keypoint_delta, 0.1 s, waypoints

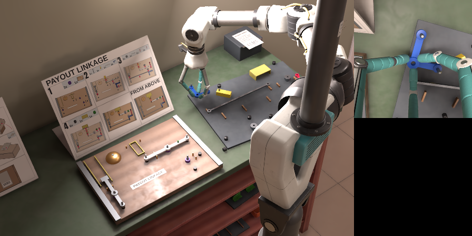R 17 1331 1498, 0 100 0, 98 0 18, 17, tips 0 -13 199, 13 8 199, -13 9 199. Base. Camera 1395, -3 70 72, 100 4 0

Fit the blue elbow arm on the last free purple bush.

R495473463514500506485500494t500507498i492495497m509494497 B500499500
